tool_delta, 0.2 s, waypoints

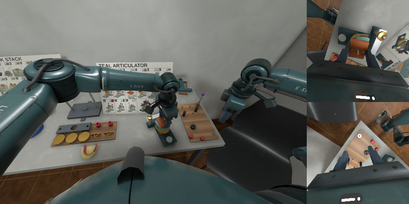R 305 385 298, 0 100 0, -52 0 -86, 60. L 51 435 302, 0 100 0, -40 0 92, 48. Base. Head -8 46. Camera 536, 0 72 69, 100 0 0

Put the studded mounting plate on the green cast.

R500500500 L500500506500500500490 B500500500
